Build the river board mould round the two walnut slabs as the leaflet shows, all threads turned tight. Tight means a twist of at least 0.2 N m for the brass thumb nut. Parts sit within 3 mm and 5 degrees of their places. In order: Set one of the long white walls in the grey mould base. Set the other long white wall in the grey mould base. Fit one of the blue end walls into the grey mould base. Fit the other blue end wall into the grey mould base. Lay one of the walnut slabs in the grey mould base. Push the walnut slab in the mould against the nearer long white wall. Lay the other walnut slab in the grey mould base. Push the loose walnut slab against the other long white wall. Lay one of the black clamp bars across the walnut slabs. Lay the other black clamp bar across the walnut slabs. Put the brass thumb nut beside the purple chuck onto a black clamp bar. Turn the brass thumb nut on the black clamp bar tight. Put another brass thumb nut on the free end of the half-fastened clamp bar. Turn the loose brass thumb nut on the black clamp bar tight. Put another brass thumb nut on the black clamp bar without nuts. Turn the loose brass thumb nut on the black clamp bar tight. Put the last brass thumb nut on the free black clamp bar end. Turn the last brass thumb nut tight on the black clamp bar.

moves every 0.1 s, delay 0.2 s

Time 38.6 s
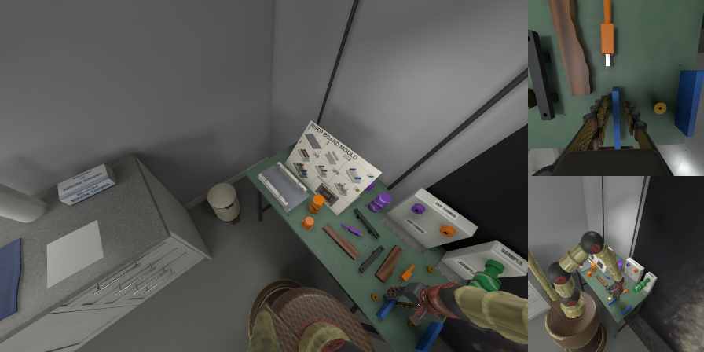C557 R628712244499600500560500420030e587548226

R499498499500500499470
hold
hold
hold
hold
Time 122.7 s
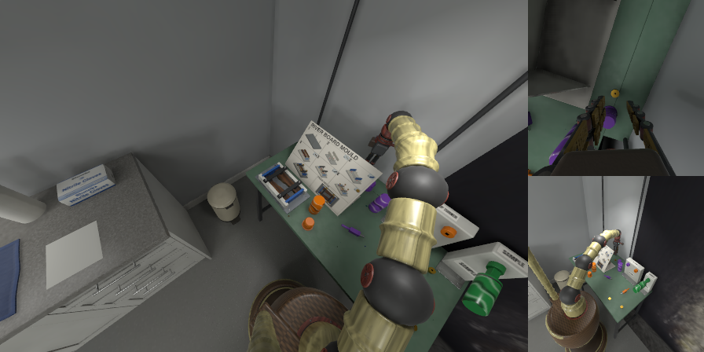C557 R633691390500600499552501586044e589594298

R500509498
R500501498
hold
hold
hold
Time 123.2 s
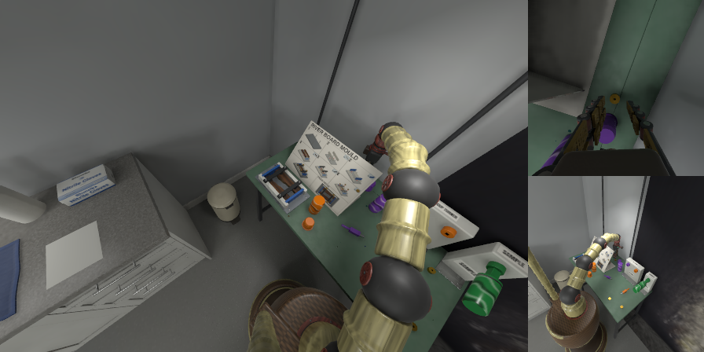C557 R633699390500600500552500586044e589596299

hold
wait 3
R499506497
R499516496
R500525496
R501526497
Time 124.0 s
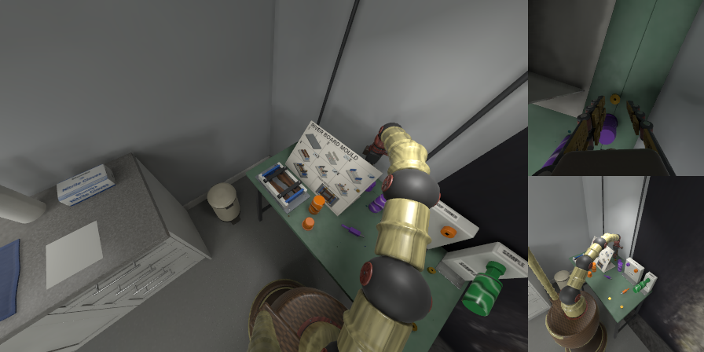C557 R632702389500600500552500586044e589597299

R500523497
R499516497
R499507498
hold
hold
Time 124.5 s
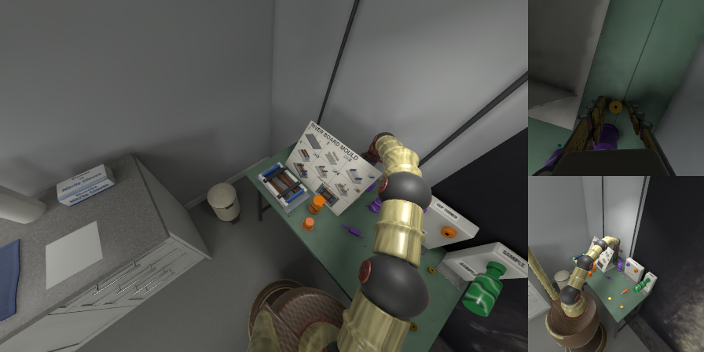C557 R632713389500600500552500586044e590603300

R500497498500500500460
R500498498500500500460
R500498498501500500460
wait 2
R500498498500500500462
hold
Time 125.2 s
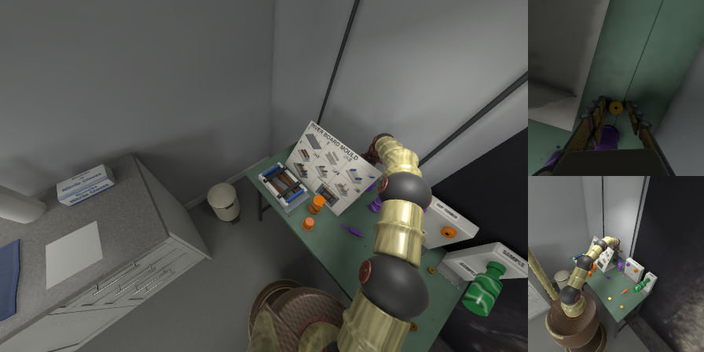C557 R632713389500600501552499586034e590602300

hold
hold
hold
hold
hold
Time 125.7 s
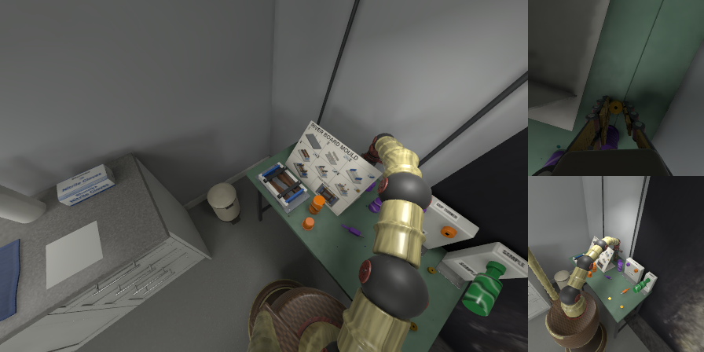C557 R633713389500600500552500586025e590603300

R500486499
R500472499
R500453499
R499443498
R499434498
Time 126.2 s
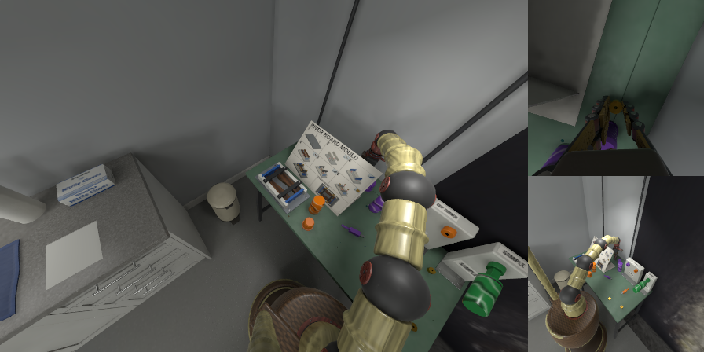C557 R632700389500600501552499586025e589597298

R500431498
R501429499
R500429499
R499431498
R498433498
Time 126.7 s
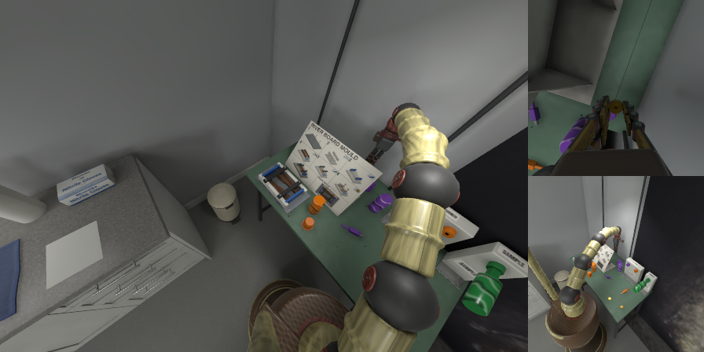C557 R633668389500600501552499586025e587583294

R494440497
R489448496499499501500
R481457495499497500500
R474465493500493500500
R465475491500485500500
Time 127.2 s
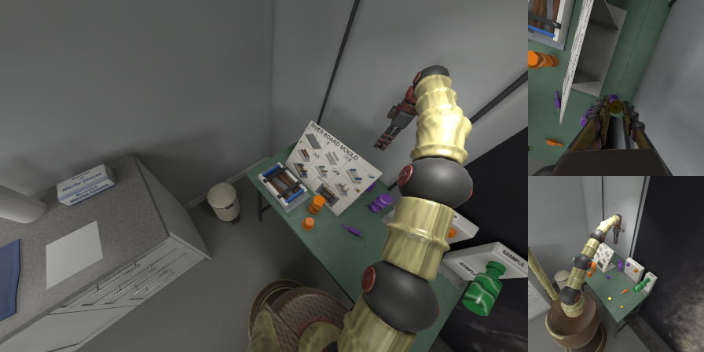C557 R628640388500600500550500587025e584576292

R459483489500477501500
R452494489500469500500
R447501489500463500500
R444506488500460500500
R443507487500459501500
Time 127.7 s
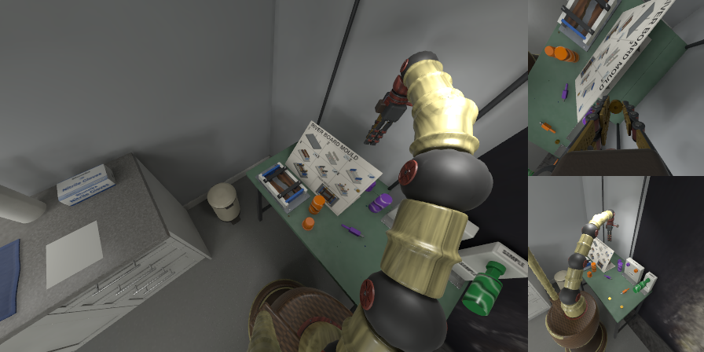C557 R606634384501600500507500600025e571561284

R442507487500459501500
R442508487500459501500
R443508487500459501500
R444510487500460501500
R447514489500461501500
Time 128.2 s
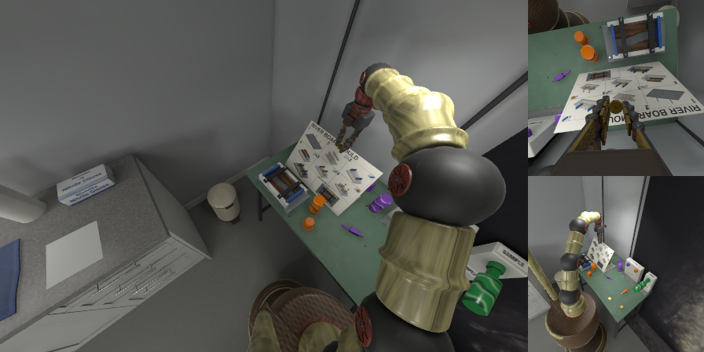C557 R576639378501600501437500578025e557551275

R452521490500464501500
R460527491500471501500
R467533492500479501500
R475540493500488501500
R482546494
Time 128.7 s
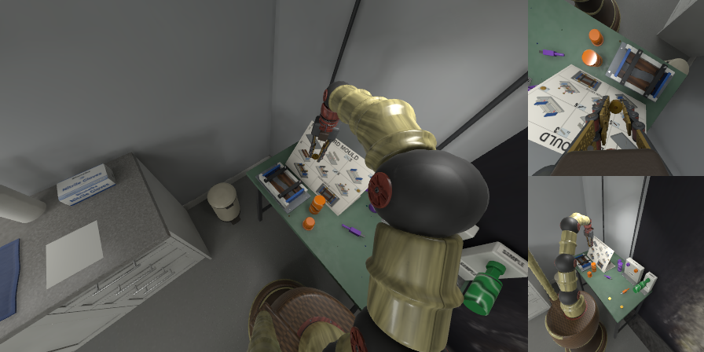C557 R553652374500600501405500530025e549550273

R489552496
R495556497
R498553497
R500545498501500500500
R500532498
